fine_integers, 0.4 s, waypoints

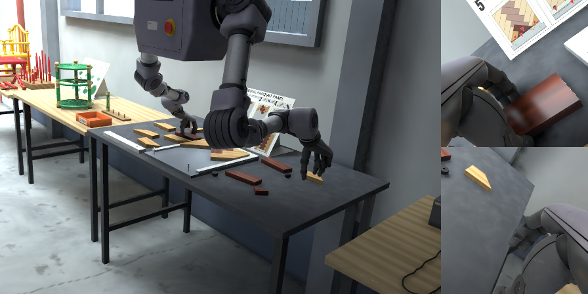R 292 -331 145, 0 0 -100, 100 0 0, 56, tips 15 11 124, 24 82 125, 5 82 125, -11 40 66, -27 38 59. L 498 551 19, 7 1 -100, -100 -4 -7, 46, tips 15 -16 124, 23 -77 125, 5 -77 125, -11 -40 66, -27 -38 59. Base. Camera -800 -1013 613, 67 68 -30, 73 -68 7
29240,-33057,14475,22220,22204,-44,5590,1511,1111,12404,2366,8184,12525,500,8217,12547,-1131,4017,6597,-2708,3777,5910,49776,55098,1884,-22213,21419,-669,4611,1486,-1574,12432,2319,-7680,12516,500,-7689,12533,-1134,-4040,6573,-2708,-3776,5914,0,0,0

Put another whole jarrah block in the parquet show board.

29285,-33061,14472,22186,22204,-16,5529,1464,1087,12452,2330,8156,12526,500,8161,12546,-1143,4007,6579,-2729,3778,5874,49735,55082,2675,-22290,21477,-791,2953,1588,-3597,12121,2218,-6677,12419,500,-6687,12307,-1139,-4042,6050,-2710,-3778,5545,8,-37,-2
